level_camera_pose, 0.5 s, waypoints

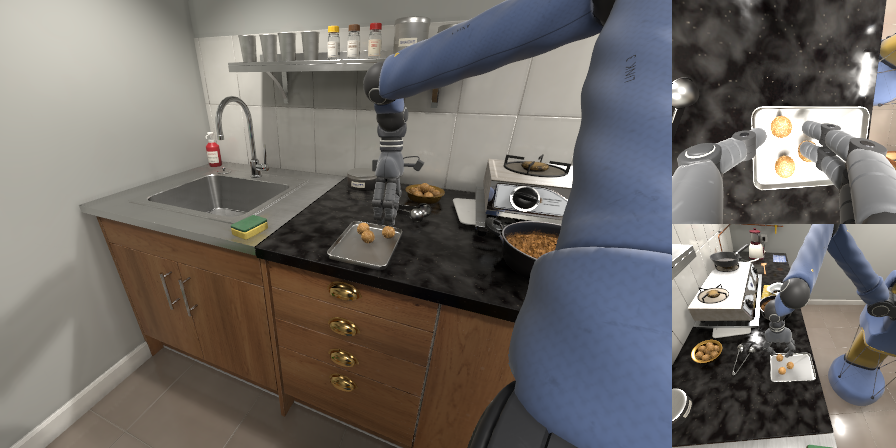R 149 346 764, 3 99 -12, -43 -10 -90, 44, tips 0 -34 177, 15 33 178, -15 33 178. Base. Head -43 26. Camera 422, 0 44 90, 100 0 0
R537586441503599488457490410044t500500500i500500500m500500500 B500500500 E500500

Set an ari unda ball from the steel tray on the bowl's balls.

R538593441503599488457490410034t500506500i500496500m500495500 E501501
